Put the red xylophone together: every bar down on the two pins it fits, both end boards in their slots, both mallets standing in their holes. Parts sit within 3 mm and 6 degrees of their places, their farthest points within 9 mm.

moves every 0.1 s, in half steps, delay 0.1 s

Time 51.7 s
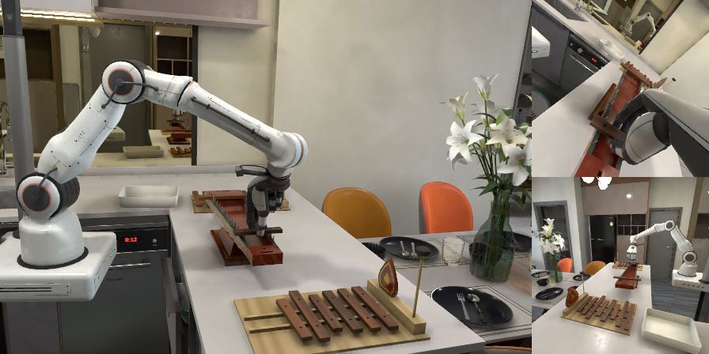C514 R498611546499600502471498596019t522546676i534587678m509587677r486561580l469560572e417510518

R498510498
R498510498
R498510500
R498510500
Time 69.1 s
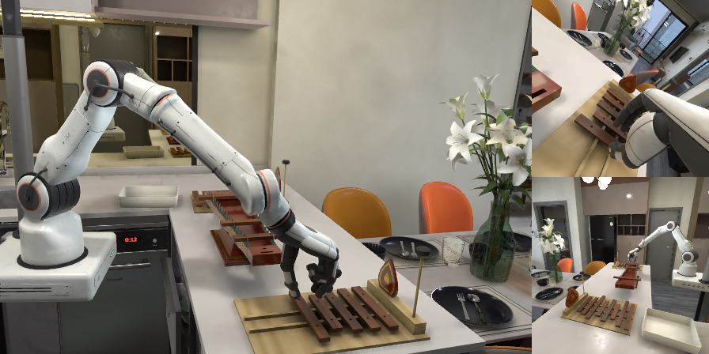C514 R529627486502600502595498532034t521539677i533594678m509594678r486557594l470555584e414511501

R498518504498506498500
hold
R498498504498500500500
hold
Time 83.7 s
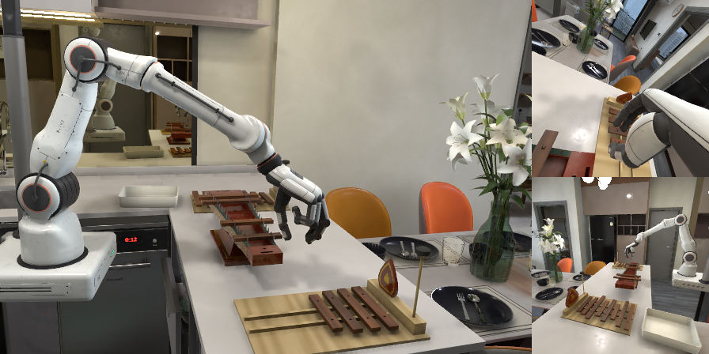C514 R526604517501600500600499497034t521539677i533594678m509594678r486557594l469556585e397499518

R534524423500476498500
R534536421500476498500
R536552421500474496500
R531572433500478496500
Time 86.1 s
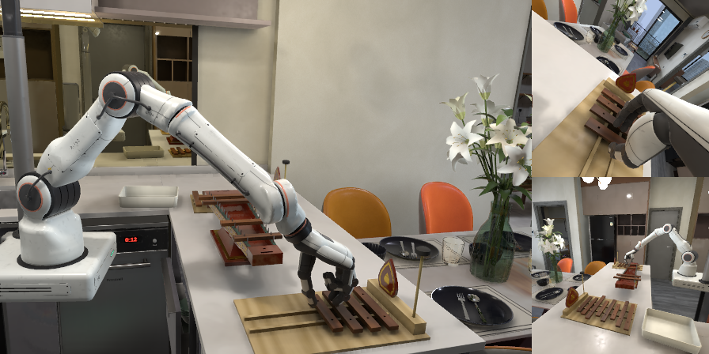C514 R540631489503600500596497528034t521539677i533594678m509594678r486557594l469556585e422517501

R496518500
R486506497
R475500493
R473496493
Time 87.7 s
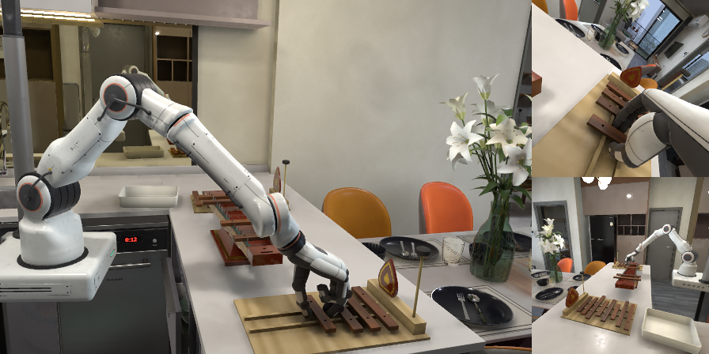C514 R537639489503600501596497528031t521540677i533592678m509593678r486557594l469556585e423518500

Rt501513497i499494498m499494498r500501497l501500497
Rt502522493i499490497m499490496r500500496l501501496
Rt502527491i498486496m499486495r500500496
R498494500i498486496r500500496l501501496
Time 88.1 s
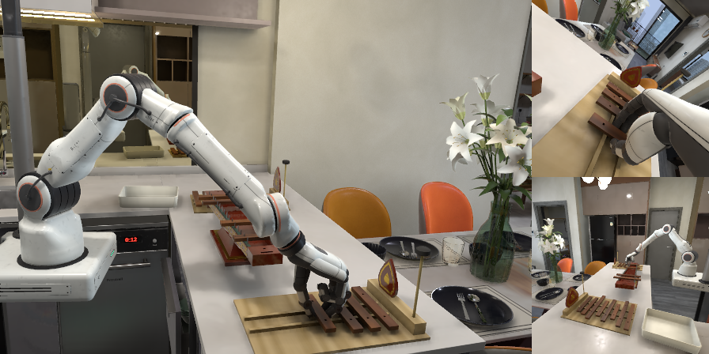C514 R537639489503600501596497528020t522547676i533589677m509588677r486557591l470556582e423518500

R498474502502508500500r500500496
R496452504502516500500r500500496l501501497
R491432509500524500500r499501496l500501497
R488424517500530500500r499501496l500501497
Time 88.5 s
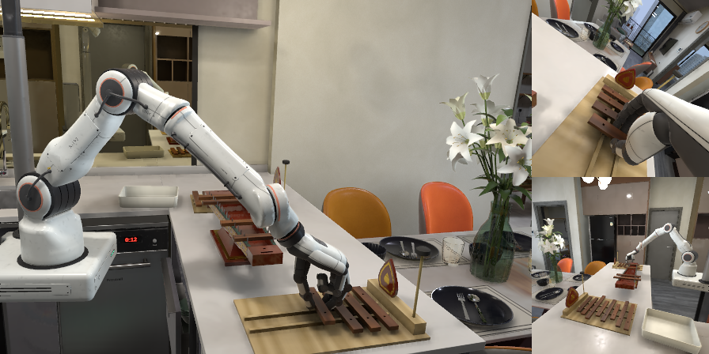C514 R537634489503600501597497522019t521547676i533588678m509588677r486557586l470557578e420515502

R486430523498530502500
R483442526498528502500r500501497l500501497
R483450526500526502500
R481454528500526502500
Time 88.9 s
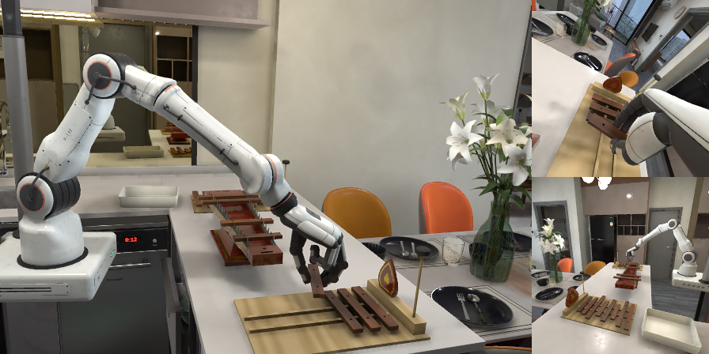C514 R534618494503600500600497498019t521547676i533588678m509588677r486558582l469559574e411507508

R479460532500526502500r500502498l500501499
R476464536498528502500
R474468540498528502500
R474470542498528502500r499502499
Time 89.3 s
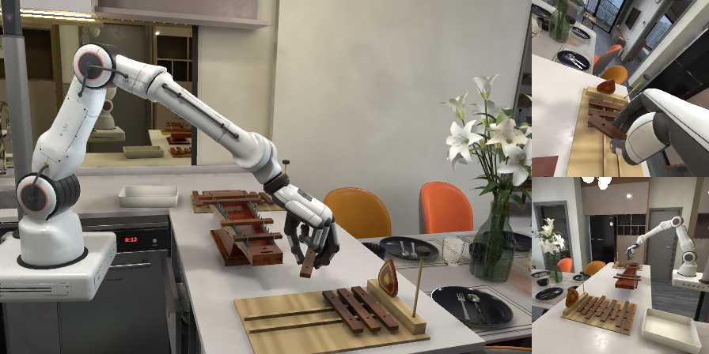C514 R530610501503600500597497478019t521547676i533588678m509588677r486560580l469560573e403502514

R471472547500528502500
R464474557500532502500
R457478564498536502500
R455480570498538502500
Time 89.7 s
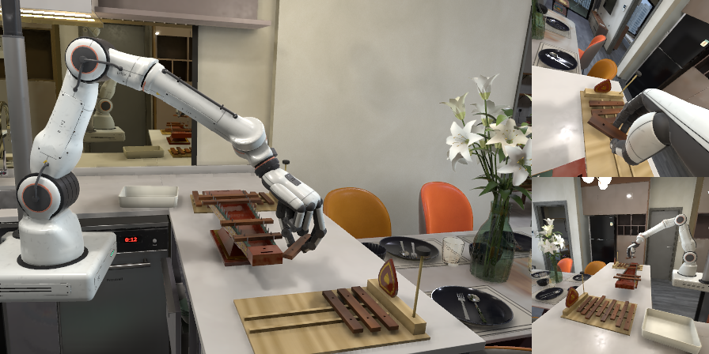C514 R524604512503600500590497456019t521547676i533588678m509588677r486561579l469560573e396499520

R454484574500538502500
R452490577500538502500
R450496579500538502500
R449500581500538504500
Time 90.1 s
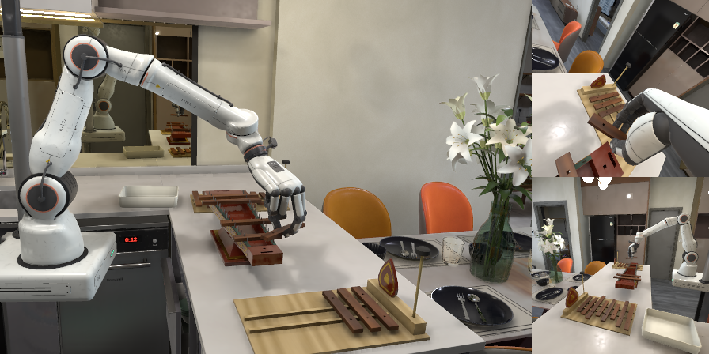C514 R514601528503600498573496432019t521547676i533588678m509588677r485561579l469560573e391497525

R447504585500538504500
R445506587500538504500
R445510589500538502500
R445516587500536502500
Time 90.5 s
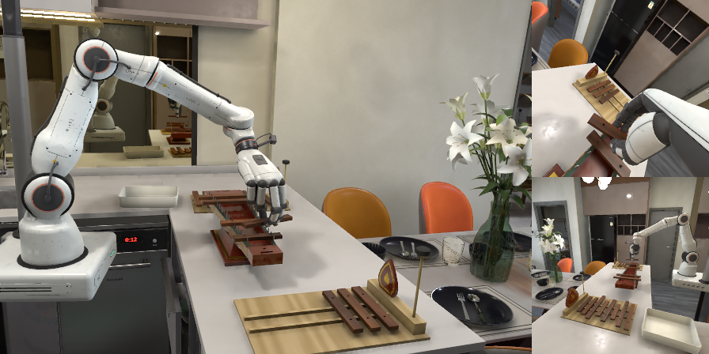C514 R503602546503600497551496414019t521547676i533588678m509588677r485561579l469560573e393499532

R450522577500532504500
R462526556502524504500
R476524534502516504500
R489514513
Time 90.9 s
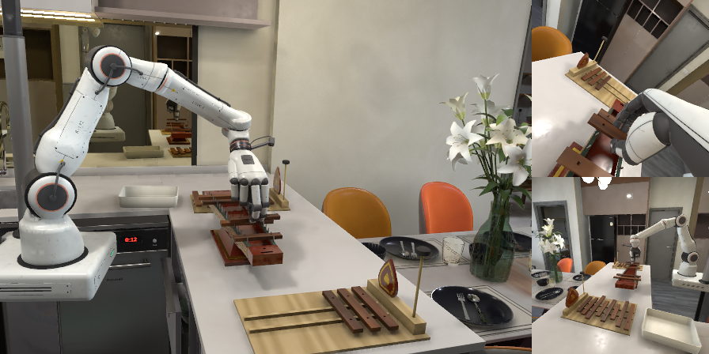C514 R494606561502600495531495405019t521547676i533587678m509588677r485561579l469560573e397502541

hold
R496498498
R496498498
hold
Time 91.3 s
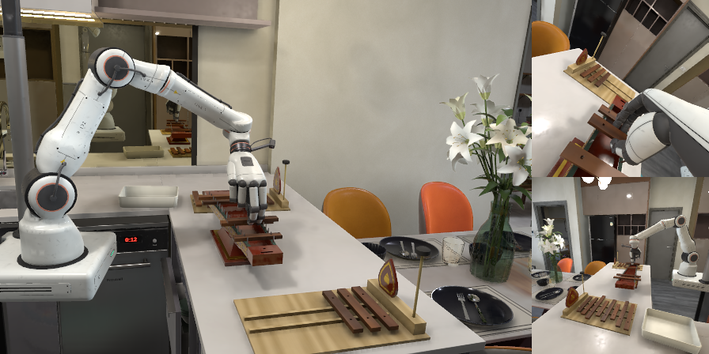C514 R494607562501600496530496405019t521547676i533587678m509588677r485561579l469560573e399503543

hold
R498500496
R499500494
Rt502524492i498486495m499487494
hold
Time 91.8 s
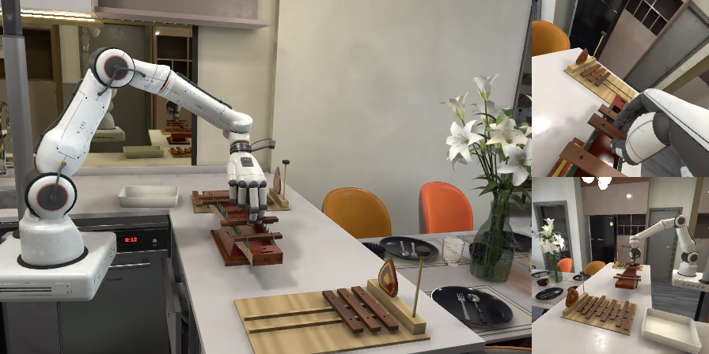C514 R494608561501600496530496405019t521547676i533587677m509588677r485561579l469560573e399503542

hold
hold
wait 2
R498500498502500500500
R498502498504500500500
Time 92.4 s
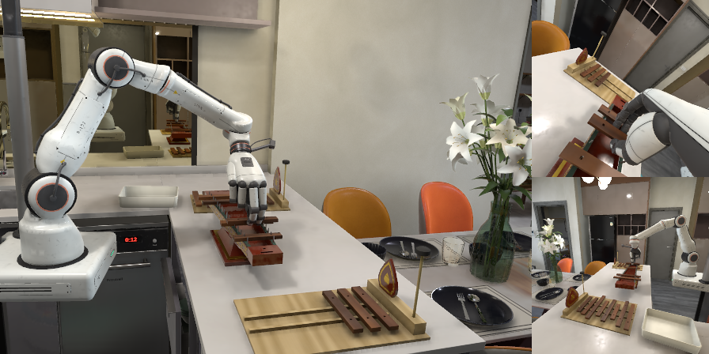C514 R494608561501600496530496405019t521547676i533587677m508587677r485561579l469560573e399503542

R498506498506500501500
R496508498
R496510498
R498508498
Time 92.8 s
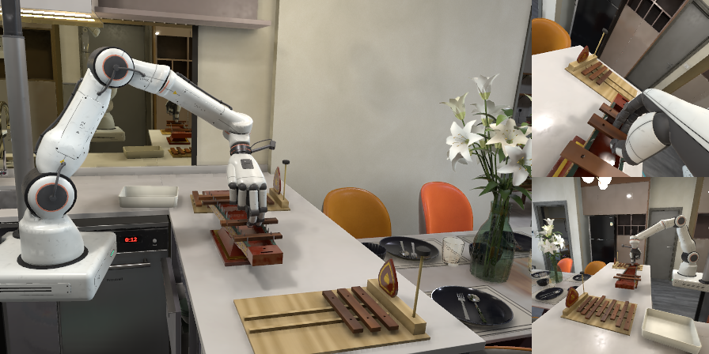C514 R494609562500600499530499405019t521547676i533587677m508587677r485561579l469560573e398503542

R498510498
R498510498
R498510498
R498508498
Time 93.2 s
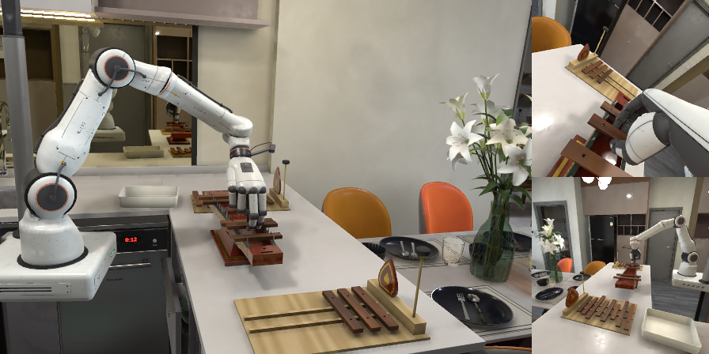C514 R494612561500600499530499405019t521547676i533587677m508587677r485561579l469560573e399503542

R498510498
R498508498
hold
hold
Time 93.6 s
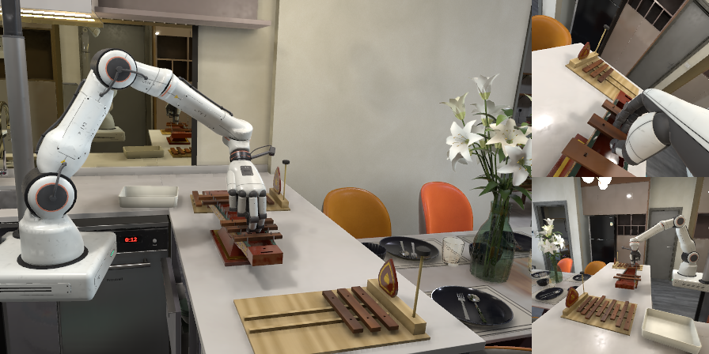C514 R494614561500600499530499405019t521547676i533587677m508587677r485561579l469560573e400504543

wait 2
Rt501522493i498488496m500489496
Rt500510497i499495498m500495498
Rt500499500i500501500m499500500
Rt500499500m500501500
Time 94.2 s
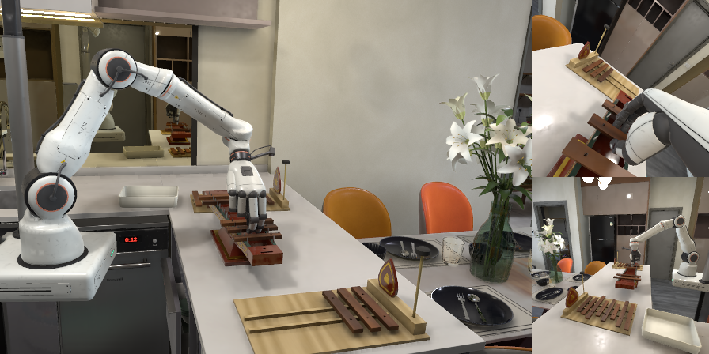C514 R494614561500600499530499405020t521546676i533587677m509588677r485561579l469560573e400504543

Rt500499500i500502500m500502500
Rt500499500i500502500m500502500
Rt500497500i500504500m500503500
Rt500497500i500503500
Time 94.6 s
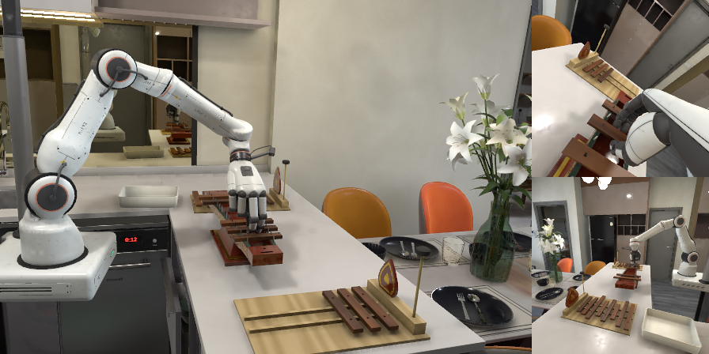C514 R494614562500600499530499405025t521544676i533590677m508590677r485561579l469560573e400504543

Rt500497500i500501500m500502500r500499502l500499502
Rt500497500i500501500m500502500r501495505l501497507
Rr500499507l501498505
R503486492500496500500r500499505l501498507
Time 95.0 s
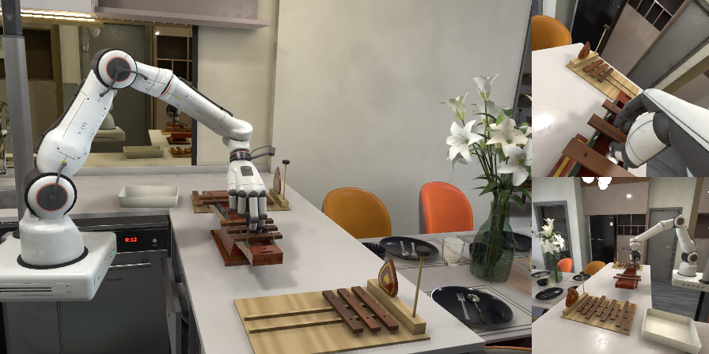C514 R494614562501600499530499405032t521540676i533593677m508593677r486558583l469558577e400504543

R510470485500492500500i501501501r499502506l501498505
R526458464500484500500r500501505
R544456440500476498500r500500503l501500502
R556462423500470498500r500500502l501500502
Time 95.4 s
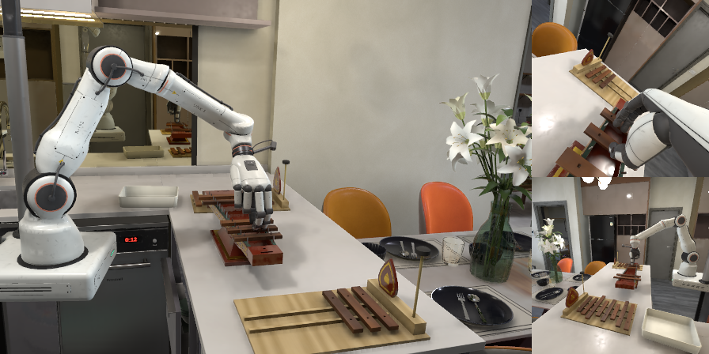C514 R498608557500600499538499408033t521539676i534594678m508594677r486559590l469555583e398502540

R561468418500466498500r500499502
R562474420500464498500
R562476420500464498500r500499502
R562480422498464496500
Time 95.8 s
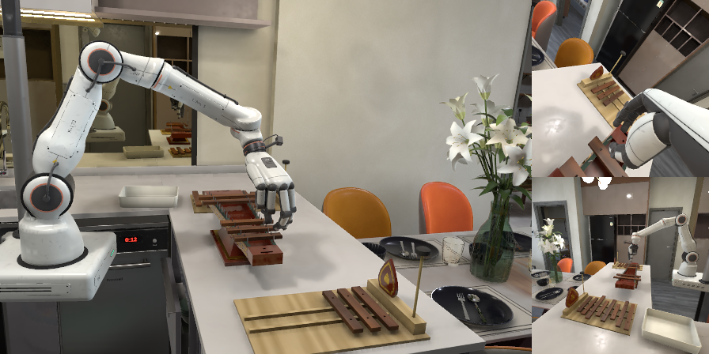C514 R511602540500600500561500421033t521539676i534594678m508594677r486558592l470555584e396500532

R560482424500464496500r500499501
R556486427500466496500
R554490429500466496500
R553498431500464496500
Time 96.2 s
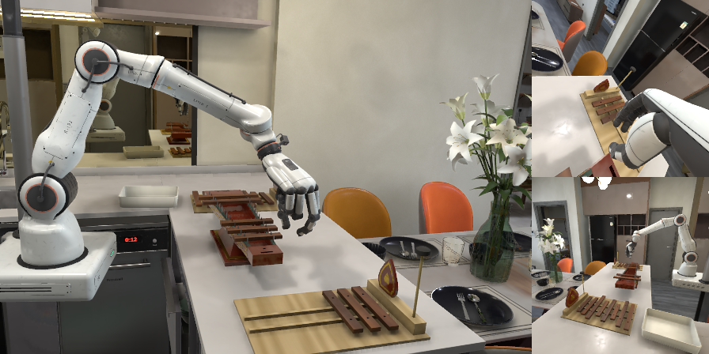C514 R523600526500600500578500437033t521539676i534594678m508594677r486557594l470555585e398500526

R551502435500464496500
R549506439500466496500
R546510440500466496500
R542518444500466496500
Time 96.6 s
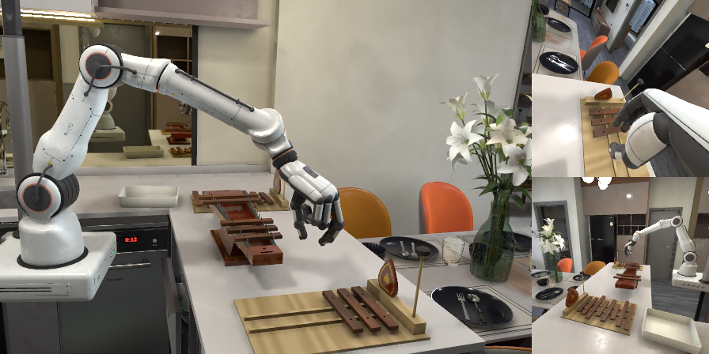C514 R536601510500600500593500463033t521539676i534594678m508594677r486557594l470555585e403502520

R537524450500466496500
R535530455500466496500
R532536459501466494500
R530546463500466496500
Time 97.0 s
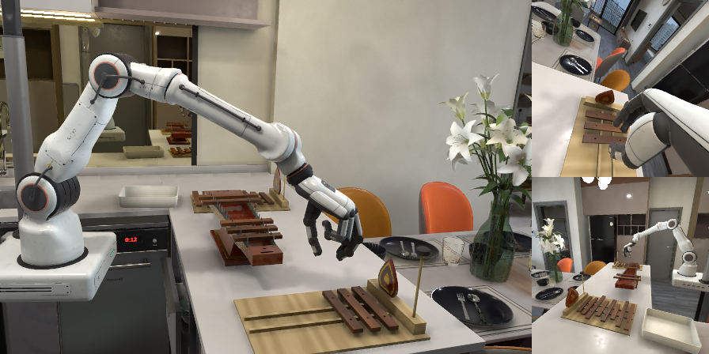C514 R544607500501600500599499489033t521539676i534594678m508594677r486557594l470555585e412507513

R526556466500466496500
R521568474500466496500
R514576481502466496500
R509572489502470498500
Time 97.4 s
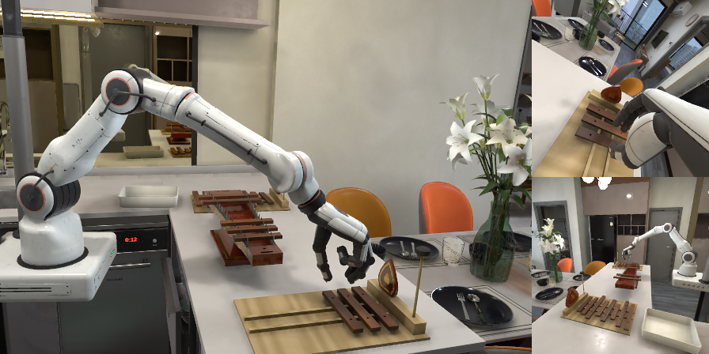C514 R549617494502600500599498511033t521539676i534594678m508594677r486557594l470555585e421515506

R505560494502478498500
R500538500502488498500
R498514502500496498500
R498500502
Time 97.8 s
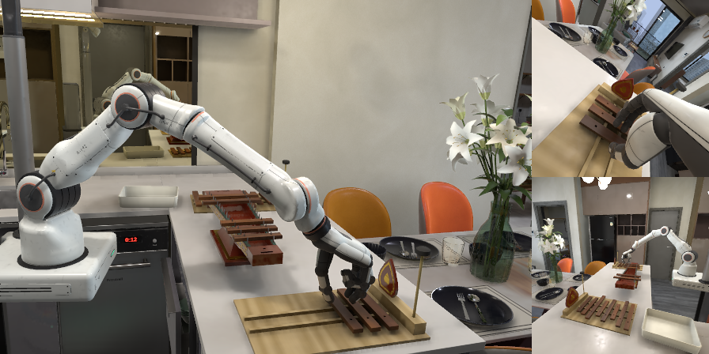C514 R550631492502600501596497529033t521539676i534594678m508594677r486557594l470555585e428523502

hold
hold
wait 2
R498498504
hold
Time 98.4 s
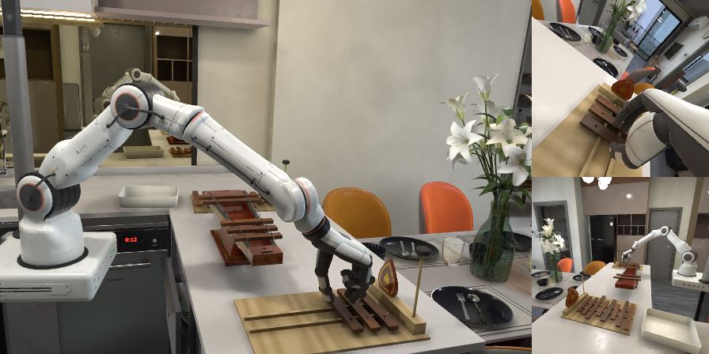C514 R551631492503600501596497528033t521539676i534594678m508594677r486557594l470555585e428523502

hold
hold
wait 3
R498512500
R496528500
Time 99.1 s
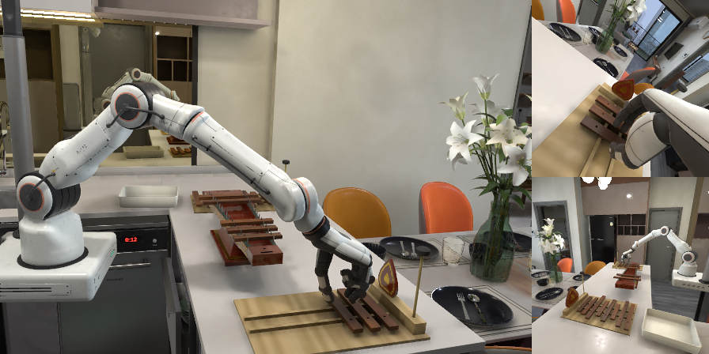C514 R551631492503600501596497528033t521539676i534594678m508594677r486557594l470555585e428523502

R496530500
R496518498
R486506495
R477500494
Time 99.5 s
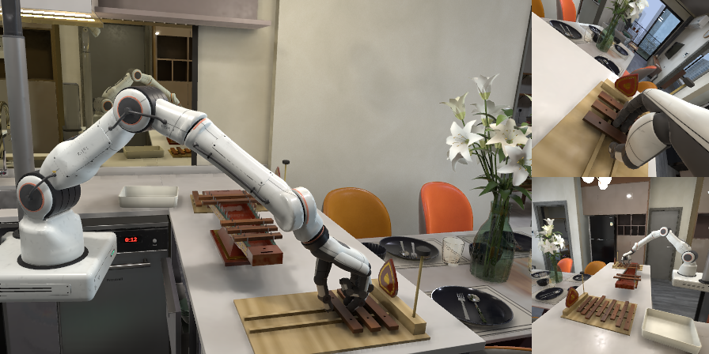C514 R550636492503600501596497528033t521539676i534594678m508594677r486557594l470555585e429524502

R475496493m501501501
R478498496
R496500502
R512502505
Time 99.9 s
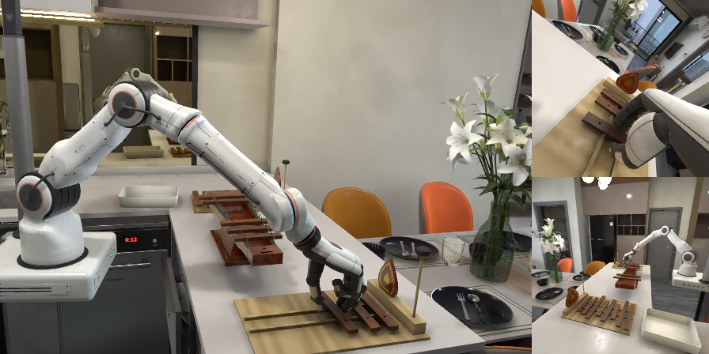C514 R546636491503600501596497528034t521539676i534594678m509595678r486557594l470555585e427522501

R512508505
R502514502
hold
hold
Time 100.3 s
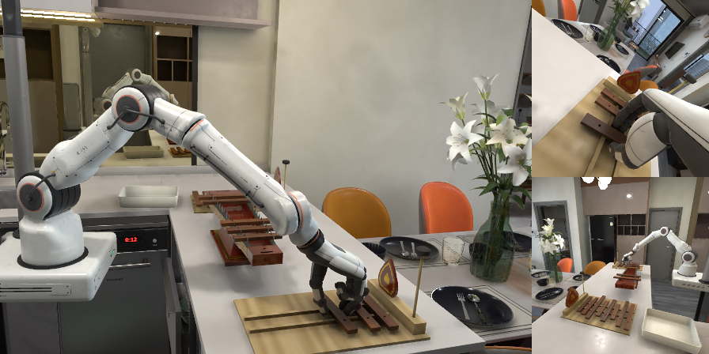C514 R548638492503600501596497528034t521539676i534594678m509595678r486557594l470555585e429524501

hold
R498498500
Rt501502501i500496500m500496500
Rt501507501i500494500m500494500
R498498500t500510500i500494499m500494499
Rt500506500i500494500m500494500
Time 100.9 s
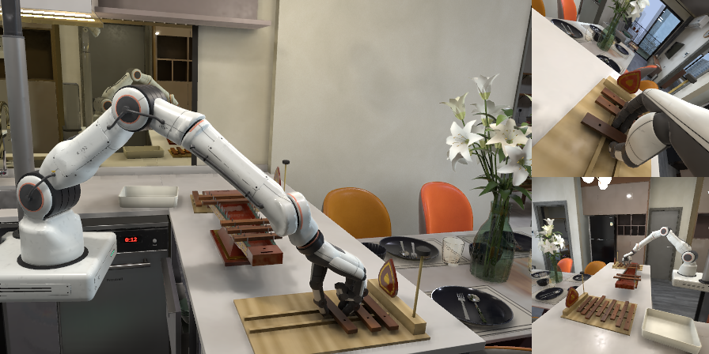C514 R548639492503600501596497528028t521541677i534591678m509591678r486557594l470555585e429524501

Rt500501499i499499499m500498499
Rt501511496i499494498m499494497r500500498l500500498
Rt502522493i498491497m499490496r500500496l501500496
Rt503528490i498488496m499488495r500500496
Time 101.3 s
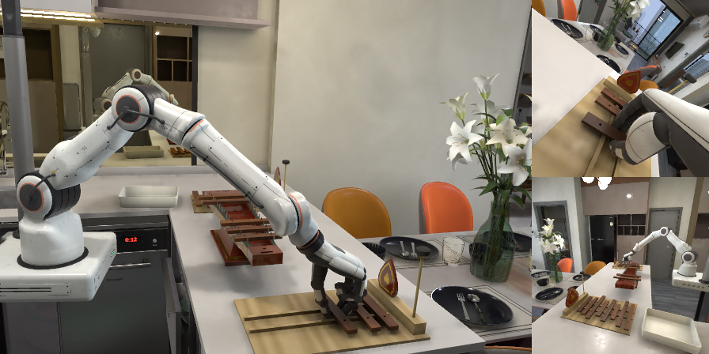C514 R548639491503600501596497528022t521545677i534587678m509588678r486557593l470555584e429524501

R498494500t503528491i498487496m499488495r500500496l501501496
R498476502500506500500i498486496m499487495r500500496l501501496
R496454504500514500500t502527491r500501496
R491430511500524500500r500501496l500501497
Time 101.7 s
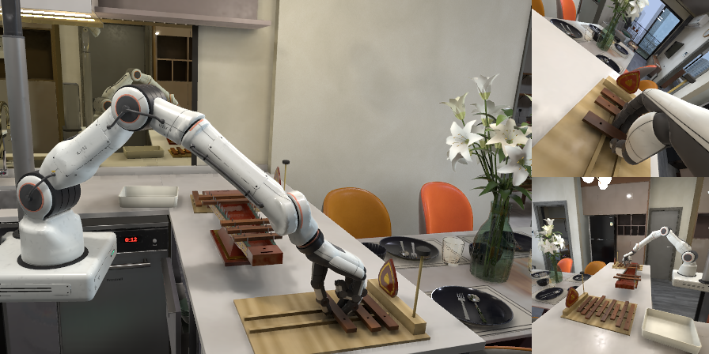C514 R548637491503600501596497527019t522547676i534587678m509588678r486557588l470556579e428523502

R486416519500532500500t502526491r500501496l500501497
R483418526500532500500
R479430532500532502500t502524492i498488496m500488495r499501496l500501497
R474442536500530502500
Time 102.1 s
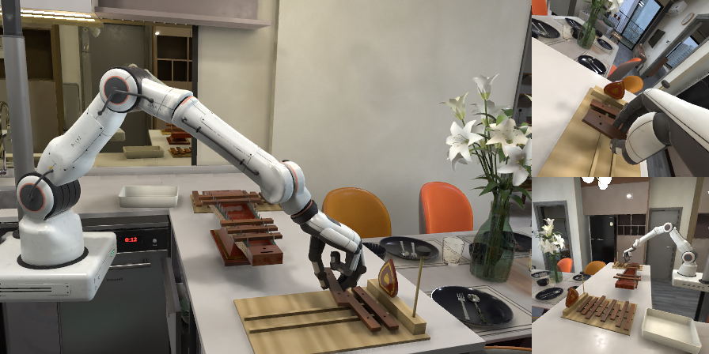C514 R546623494504600501600496509019t522547676i534587678m509588678r486558583l470558575e419513507

R472448541498528502500t502523492m500489495r499502498l500501498
R469452547498528502500r500502499l500501499
R467460551498528502500r500502499
R464464555498530502500
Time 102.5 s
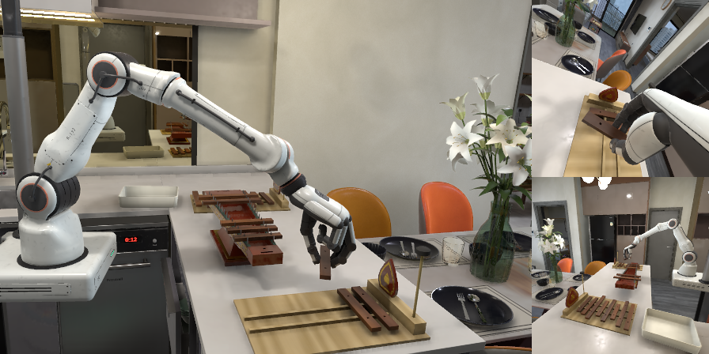C514 R541611502503600500599497487019t522547676i534587678m509588678r486559580l469559573e410506514

R459468564500532502500
R450470577500534502500
R443474585498534502500
R443480587498534502500
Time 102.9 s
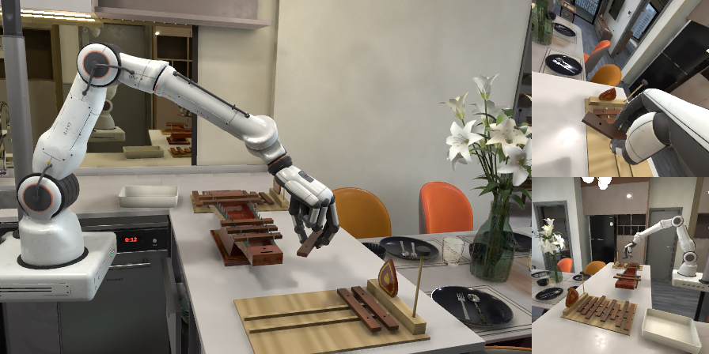C514 R532603517504600500592497461019t522547676i534587678m509588678r486560580l469559572e401501521

R442488591500534504500
R440494592500532504500
R438500592500530504500
R438504590500530504500
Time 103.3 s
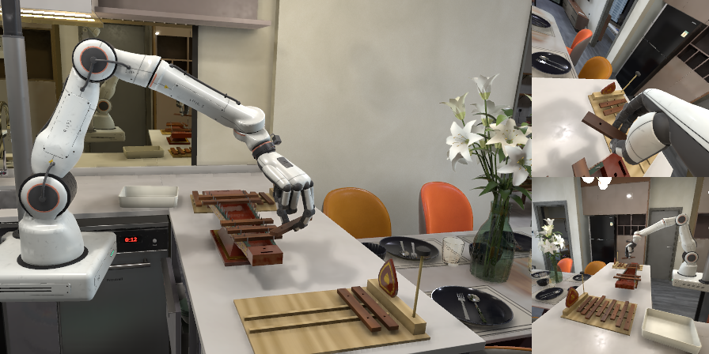C514 R520600536504600498579496439019t522547676i534587678m509588678r486560580l469559572e395499528

R438506592500530504500
R440506592500528502500
R440508590500526502500
R438508590502528504500
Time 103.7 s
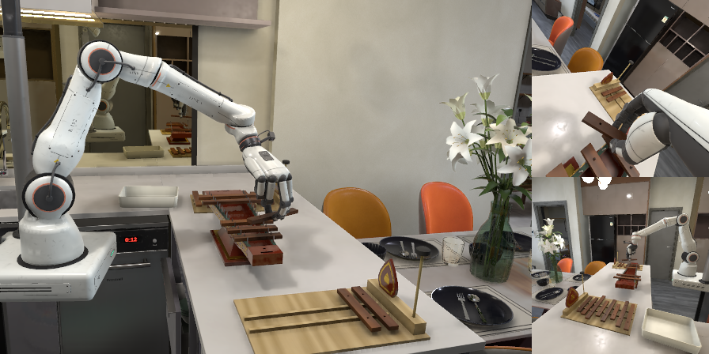C514 R507601556504600497564495423019t522547676i534587678m509588678r486560580l469559572e394500536

R438508592502528504500
R438508592502528504500
R439512588500528504500
R441514586500528502500
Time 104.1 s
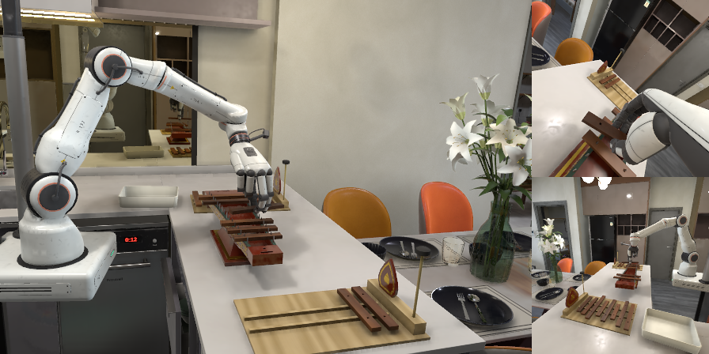C514 R497602573503600496549495413019t522547676i534587678m509588678r486560580l469559572e396503545

R452520572502522502500
R465524549502514502500
R482520522502508504500
R491508507
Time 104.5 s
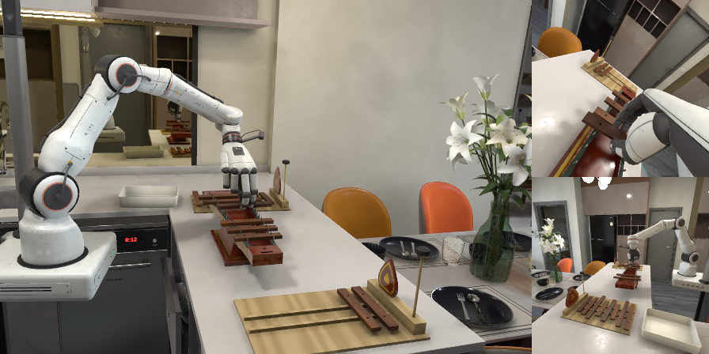C514 R485606591503600495531494405019t522547676i534587678m509588678r486560580l469559572e399508555

hold
hold
hold
hold
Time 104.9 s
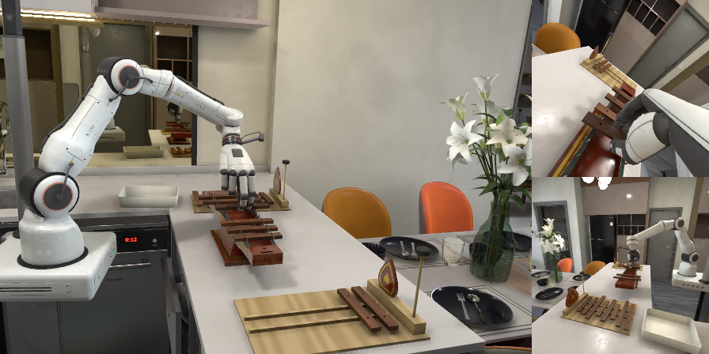C514 R485607592501600496530496405019t522547676i534587678m509588678r486560580l469559572e400509556

hold
R498498496
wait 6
R498500498502502498500
R496504498504504498500
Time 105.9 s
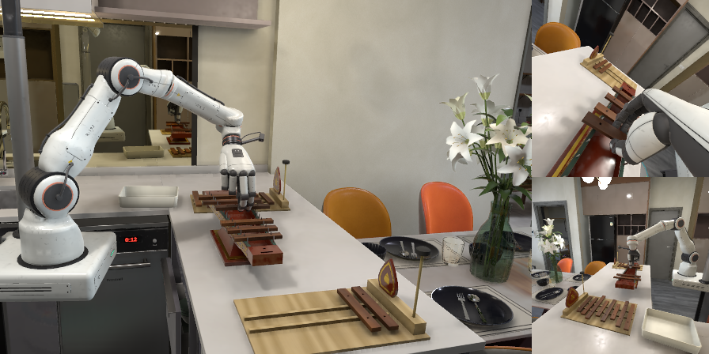C514 R485607592501600496530496405019t522547676i534587678m509588678r486560580l469559572e400509556

R496506496506504499500
R498508496
R498508498
R498510498
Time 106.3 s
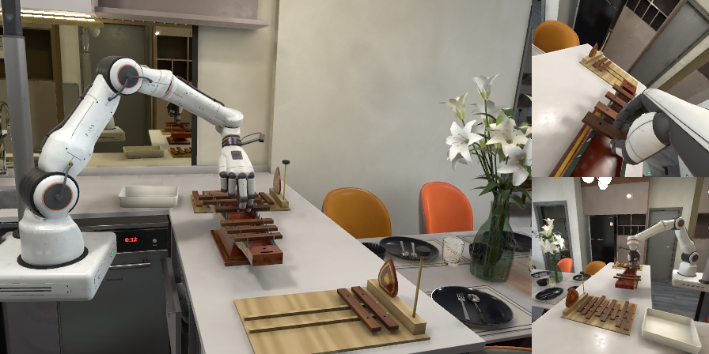C514 R485609591502600499528498404019t522547676i534587678m509588678r486560580l469559572e400508555

R498510498
R498510498
R498508498
R498508498
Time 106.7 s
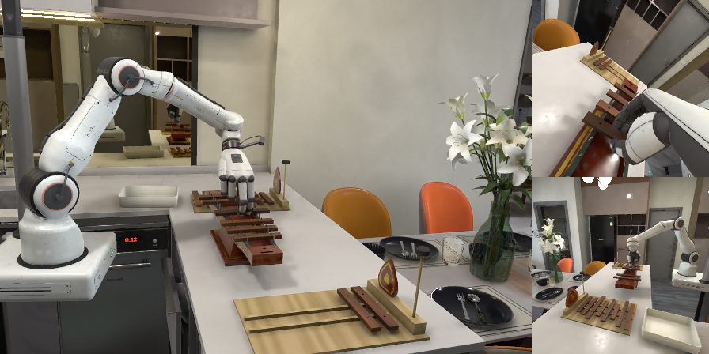C514 R485612592502600499528498404019t522547676i534587678m509588678r486560580l469559572e400509555

R498508498
R498508498
R498506498
hold
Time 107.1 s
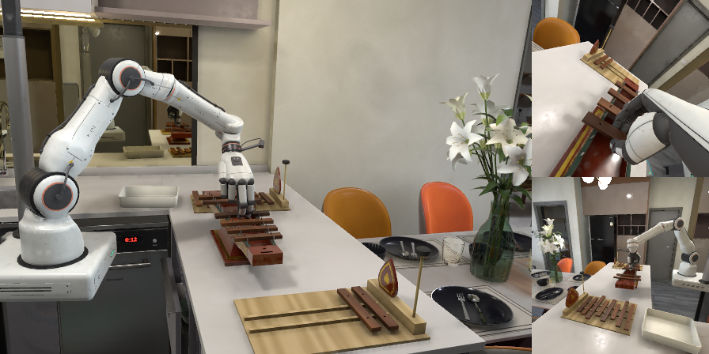C514 R484614592502600499528498404019t522547676i534587678m509588678r486560580l469559572e401509556

hold
Rt501523492
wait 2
Rt500514496i499493497m499493497
Rt500502500i500499500m500499500
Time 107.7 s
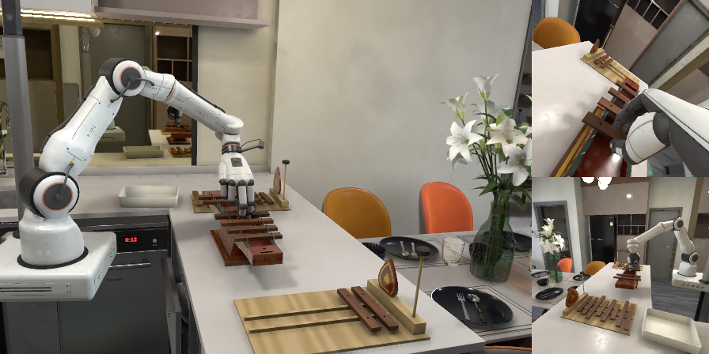C514 R484615592502600499528498404019t521547676i534587678m509588678r486560580l469559572e401510556

Rt500499500i500501500m500501500
Rt500499500i500502500m500502500
Rt500499500i500502500m500502500
Rt500498500i500502500m500502500
